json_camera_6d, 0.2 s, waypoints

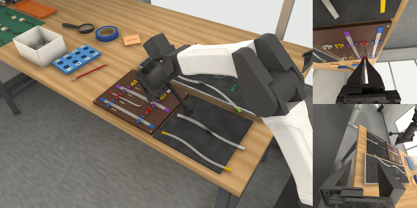R 478 -75 819, -71 70 11, -70 -71 7, 75. L -18 -15 886, -48 28 83, -59 60 -54, 5. Camera 1498, -7 -70 -71
{"right": {"position": [0.478, -0.075, 0.819], "rotation": [-0.130, 0.027, -0.991, -0.696, -0.715, 0.071], "gripper": 0.075}, "left": {"position": [-0.018, -0.015, 0.886], "rotation": [0.649, 0.751, 0.123, -0.591, 0.599, -0.540], "gripper": 0.005}}

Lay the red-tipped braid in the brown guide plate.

{"right": {"position": [0.478, -0.075, 0.819], "rotation": [-0.130, 0.027, -0.991, -0.696, -0.715, 0.072], "gripper": 0.075}, "left": {"position": [-0.010, -0.004, 0.891], "rotation": [0.654, 0.750, 0.099, -0.598, 0.592, -0.540], "gripper": 0.004}}
